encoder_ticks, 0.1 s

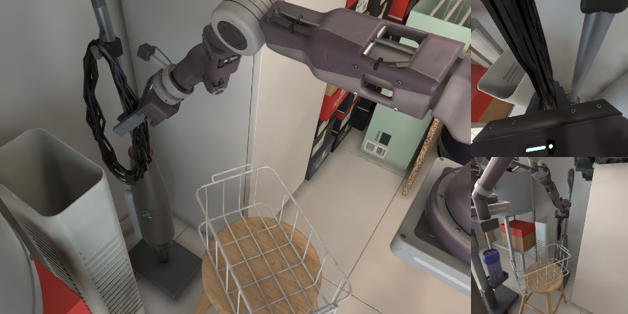R joints 2 88 -20 69 -60 -45 -137, 756 -27 749, 62 37 -69, 51 -86 0, 23. Camera 195 368 1355, 38 -56 -74, -81 -58 3
2074,3055,1818,2831,1365,1534,486,23

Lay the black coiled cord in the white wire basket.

2075,3055,1817,2828,1358,1535,491,0
